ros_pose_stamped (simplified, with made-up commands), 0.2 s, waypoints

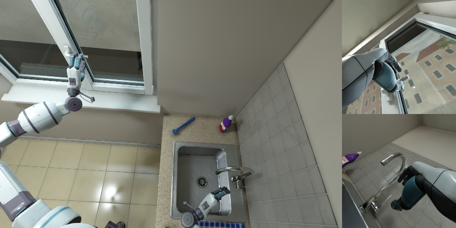R 624 -466 347, 69 -60 -40, 50 -1 87, 70, tips 22 13 154, 30 104 154, 5 103 155. L 808 597 732, 90 43 0, -1 1 -100, 35, tips 22 -30 154, 30 -86 155, 6 -86 154. Camera 343 -168 1541, 45 17 -88, 47 -88 7
right_pose: {position: {x: 0.6244, y: -0.4655, z: 0.3474}, orientation: {x: 0.697, y: 0.465, z: 0.143, w: 0.527}}
right_gripper: {position: 0.0699}
right_thumb: {thumb_x: 0.0217, thumb_y: 0.0129, thumb_z: 0.1536}
right_index: {index_x: 0.0301, index_y: 0.1036, index_z: 0.1545}
right_middle: {middle_x: 0.0054, middle_y: 0.1027, middle_z: 0.1547}
left_pose: {position: {x: 0.8081, y: 0.5965, z: 0.7319}, orientation: {x: -0.596, y: 0.381, z: -0.374, w: 0.600}}
left_gripper: {position: 0.0352}
left_thumb: {thumb_x: 0.0216, thumb_y: -0.0303, thumb_z: 0.1535}
left_index: {index_x: 0.0299, index_y: -0.0859, index_z: 0.1551}
left_middle: {middle_x: 0.0059, middle_y: -0.0858, middle_z: 0.1544}

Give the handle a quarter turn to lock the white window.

right_pose: {position: {x: 0.6234, y: -0.4651, z: 0.3471}, orientation: {x: 0.697, y: 0.465, z: 0.143, w: 0.527}}
right_gripper: {position: 0.0704}
right_thumb: {thumb_x: 0.0218, thumb_y: 0.0130, thumb_z: 0.1537}
right_index: {index_x: 0.0301, index_y: 0.1037, index_z: 0.1544}
right_middle: {middle_x: 0.0054, middle_y: 0.1028, middle_z: 0.1546}
left_pose: {position: {x: 0.8265, y: 0.5994, z: 0.7279}, orientation: {x: -0.601, y: 0.382, z: -0.372, w: 0.595}}
left_gripper: {position: 0.0350}
left_thumb: {thumb_x: 0.0217, thumb_y: -0.0302, thumb_z: 0.1536}
left_middle: {middle_x: 0.0058, middle_y: -0.0865, middle_z: 0.1544}
